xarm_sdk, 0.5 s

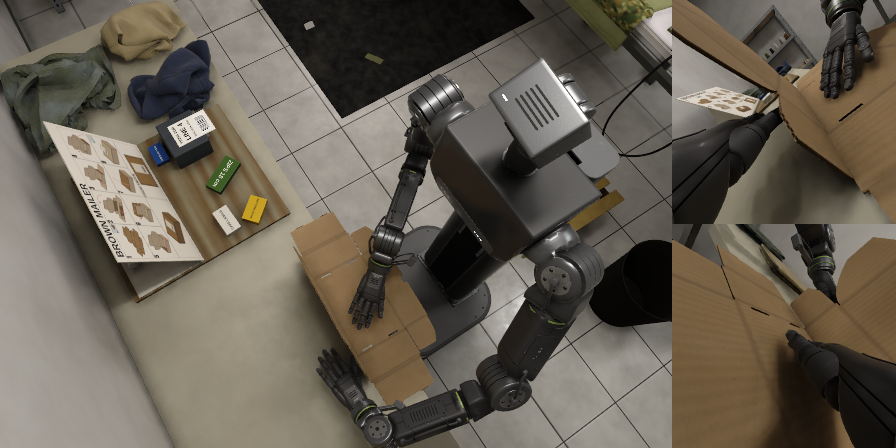R 317 5 794, 16 12 -98, 77 61 20, 25, tips 47 87 63, 22 119 83, 4 129 85, -15 121 83, -33 102 74. L 491 138 829, 1 -34 -94, -5 94 -34, 30, tips 54 -82 65, 23 -120 81, 4 -129 86, -15 -121 82, -34 -104 70. Base. Camera 596 178 2189, -21 -28 -94, -85 53 3
right.set_servo_cartesian([317.1, 4.8, 793.7, 168.3, 0.2, 128.3])
right.set_gripper_position(259)
right.move_thumb(46.5, 87.2, 62.5)
right.move_index(22.4, 119.4, 82.9)
right.move_middle(3.6, 129.3, 85.1)
right.move_ring(-14.8, 120.6, 83.0)
right.move_little(-33.1, 101.5, 73.9)
left.set_servo_cartesian([490.8, 137.9, 829.4, -159.9, -0.5, -177.2])
left.set_gripper_position(316)
left.move_thumb(54.3, -82.0, 64.9)
left.move_index(22.9, -120.5, 81.4)
left.move_middle(4.1, -128.5, 86.2)
left.move_ring(-15.0, -121.3, 82.0)
left.move_little(-33.8, -104.5, 70.2)
base.move(0.0, 0.0, 0.0)

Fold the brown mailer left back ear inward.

right.set_servo_cartesian([313.1, 2.3, 782.6, 171.9, 0.0, 128.3])
right.set_gripper_position(106)
right.move_thumb(46.6, 87.2, 62.5)
right.move_index(22.5, 115.4, 84.9)
right.move_middle(4.6, 110.9, 101.3)
right.move_ring(-13.8, 114.1, 89.6)
right.move_little(-33.7, 103.3, 71.1)
left.set_servo_cartesian([483.8, 236.6, 819.8, -168.0, -0.2, -171.0])
left.set_gripper_position(279)
left.move_thumb(48.5, -86.3, 63.2)
left.move_index(22.8, -120.0, 82.2)
left.move_middle(4.1, -128.1, 86.8)
left.move_ring(-15.1, -120.9, 82.4)
left.move_little(-33.8, -104.3, 70.6)
base.move(0.0, -0.2, 0.0)
